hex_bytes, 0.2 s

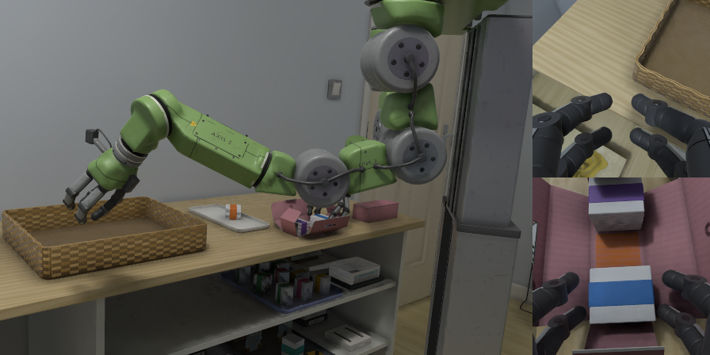R 210 405 1594, -40 86 -32, -61 1 79, 76, tips 19 -46 146, 18 46 146, -18 43 147, -18 -43 147. L -334 257 961, -59 77 25, 40 0 92, 17, tips 18 17 147, 18 -16 147, -18 -16 147, -18 17 146. Base. Camera 1242, 1 18 98, 100 -6 0

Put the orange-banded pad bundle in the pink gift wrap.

8148007EB80080080069880080080080080380D80080E8018007F17FE800800800800800800DD7800800800800800800800800800800800800800800800
